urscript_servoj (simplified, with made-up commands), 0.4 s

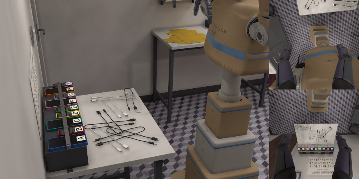R joints 166 -16 -146 64 -44 97 83, 339 -74 589, 0 0 -100, 0 100 0, 126, tips 0 -74 146, 0 74 147. L joints 170 6 -118 94 -73 77 -101, 255 126 559, 0 0 -100, 0 -100 0, 126, tips 0 75 146, 0 -74 147. Torso joints 617. Base. Camera 827 1363 870, -19 -88 -44, -98 22 -2
right: servoj([2.8903, -0.2810, -2.5565, 1.1161, -0.7644, 1.6925, 1.4471])
right: rq_move(0)
right: set_thumb([0.000, -0.074, 0.146])
right: set_index([0.000, 0.074, 0.147])
left: servoj([2.9606, 0.1077, -2.0588, 1.6434, -1.2710, 1.3482, -1.7615])
left: rq_move(0)
left: set_thumb([0.000, 0.075, 0.146])
left: set_index([0.000, -0.074, 0.147])
set_torso([0.617])
set_base([0.000, 0.000, 0.0000])

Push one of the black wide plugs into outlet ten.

right: servoj([2.8927, -0.2800, -2.5543, 1.1182, -0.7660, 1.6923, 1.4472])
left: servoj([2.9625, 0.1082, -2.0576, 1.6447, -1.2719, 1.3496, -1.7610])
set_base([0.083, -0.035, 0.1593])
